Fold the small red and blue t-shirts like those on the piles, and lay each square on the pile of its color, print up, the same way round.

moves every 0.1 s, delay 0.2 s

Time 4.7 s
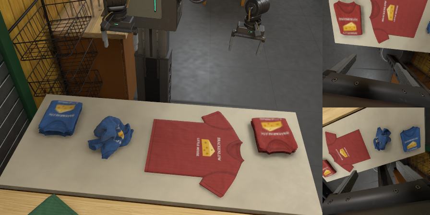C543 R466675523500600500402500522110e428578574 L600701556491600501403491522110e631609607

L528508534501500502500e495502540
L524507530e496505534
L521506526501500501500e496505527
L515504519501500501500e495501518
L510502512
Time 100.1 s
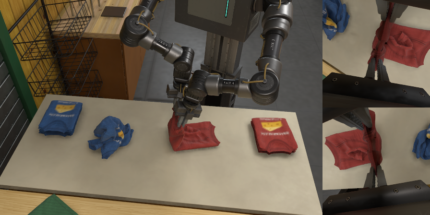C543 R525765528490599493401490487007e480666538 L529764500474597500596526513008e600686472

R520513503500500497500 L520513503
R520513503500500497500 L520513503e523513503
R520513503500500498500 L520514503
R520514503500500498500 L520515503
R520515502500500498500 L519515503
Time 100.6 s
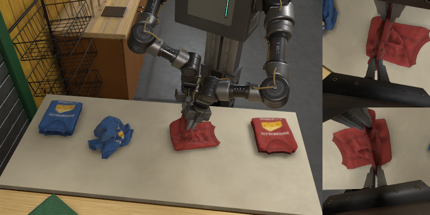C543 R536772529495600494401494487007e486675539 L540772501474597500596525513008e611691473

R518516502500500498500e510522507 L518516503
R517516503500500498500e509525509 L518516502
R517517503500500498500 L517517502
R517517503500500498500 L517517502
R516516502500500498500e509520509 L516516502
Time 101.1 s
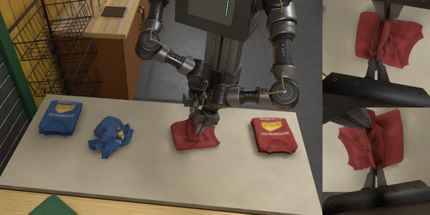C543 R546781530498600495401497486007e493686541 L550780503474597500596525513008e621696475

R513514501500500498500e506523512 L514515502
R509512502e505519511 L510512502
R506508502 L506508502
R504505501 L503504501
hold
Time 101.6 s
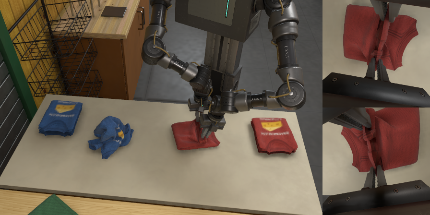C543 R553788531500600495401500487007e497695546 L556787504474597500596525513008e628699478

R500500500500500499500
R500499500
hold
hold
R500500500500500500519 L500500500500500500518
